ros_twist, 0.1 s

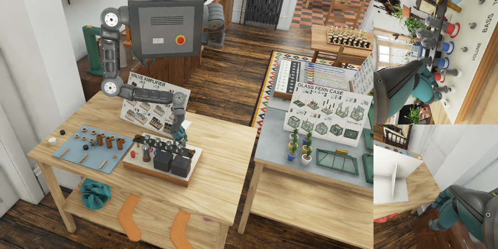R 378 76 1054, 0 -1 -100, -17 99 -1, 34, tips 15 22 125, 24 72 126, 7 71 126, -10 40 66. L -283 -56 933, -44 -45 -78, 70 -71 1, 7, tips 15 -30 124, 16 -60 126, 7 -45 62, -10 -43 56. Base. Camera -1348 141 1936, 76 -15 -63, -17 -98 3

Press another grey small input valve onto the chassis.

right_twist: {linear: {x: 0.000, y: 0.000, z: 0.000}, angular: {x: 0.00, y: 0.00, z: 0.00}}
right_gripper: {position: 0.034}
right_thumb: {thumb_x: 0.000, thumb_y: 0.000, thumb_z: 0.000}
right_index: {index_x: 0.000, index_y: 0.000, index_z: 0.000}
right_middle: {middle_x: 0.000, middle_y: 0.000, middle_z: 0.000}
right_ring: {ring_x: 0.000, ring_y: 0.000, ring_z: 0.000}
left_twist: {linear: {x: -0.001, y: -0.001, z: -0.015}, angular: {x: 0.03, y: 0.03, z: 0.00}}
left_gripper: {position: 0.000}
left_thumb: {thumb_x: 0.000, thumb_y: 0.000, thumb_z: 0.000}
left_index: {index_x: 0.000, index_y: 0.000, index_z: 0.000}
left_middle: {middle_x: 0.000, middle_y: 0.000, middle_z: 0.000}
left_ring: {ring_x: 0.000, ring_y: 0.000, ring_z: 0.000}
cmd_vel: {linear: {x: 0.000, y: 0.000}, angular: {z: 0.00}}
